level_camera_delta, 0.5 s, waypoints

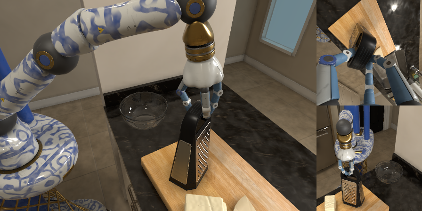R 114 339 415, 19 98 -2, 81 -17 -56, 24, tips 0 -46 147, 7 4 147, -7 3 147. Camera 650, -1 61 79, 100 1 0

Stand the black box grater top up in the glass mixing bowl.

R487479506500500500506t500532490i468482470m532482470
